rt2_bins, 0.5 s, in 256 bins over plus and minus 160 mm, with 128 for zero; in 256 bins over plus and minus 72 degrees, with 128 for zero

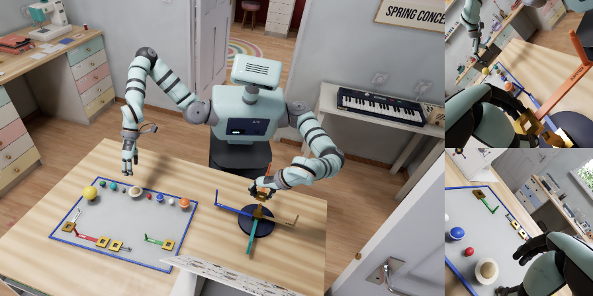R 404 -463 132, 0 0 -100, 98 -20 0, 43, tips 13 11 105, 20 67 105, 5 68 105. L 549 1 157, 0 0 -100, 36 93 0, 29, tips 14 -18 104, 20 -59 105, 6 -59 105. Base. Camera 1118 -205 888, -74 7 -67, 4 100 7

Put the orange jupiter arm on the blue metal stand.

0 128 128 128 128 128 128 116 128 128 128 128 128 128 128 128 128 130 131 115 128 128 128 211 128 128 128 128 128 128 128 128 128 128 128 128
